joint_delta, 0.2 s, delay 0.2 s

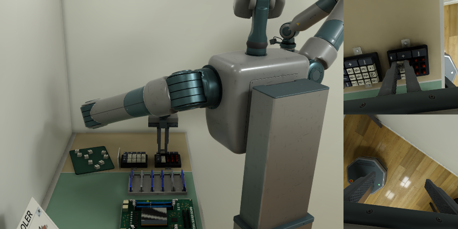R joints -7 134 -12 129 -61 50 -153, 393 -457 322, 0 0 -100, 0 -100 0, 128. L joints 63 28 -83 109 65 -92 53, 521 87 62, 0 0 -100, -43 -90 0, 18. Torso joints 825. Base. Camera -914 805 889, 82 -43 -38, -46 -89 2

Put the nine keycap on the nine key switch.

L493500499500496505505497 B500500500
